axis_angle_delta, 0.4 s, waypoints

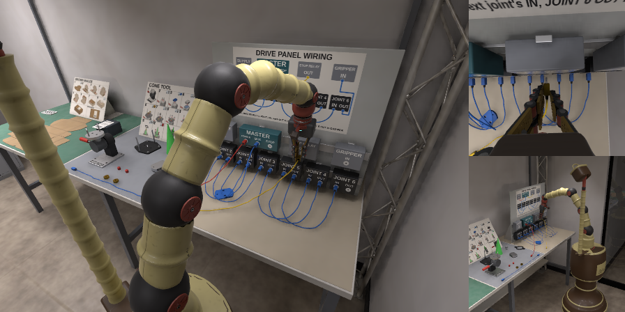R 719 48 203, 19 5 -98, 25 -97 0, 13. Base. Camera -60 -323 736, 62 58 -54, 67 -74 -3

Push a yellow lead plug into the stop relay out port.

position: 1.7 0.5 0.2; rotation: -0.09 -1.00 -0.04 0.6; gripper: 0.0
base: 0.0 0.0 0.0
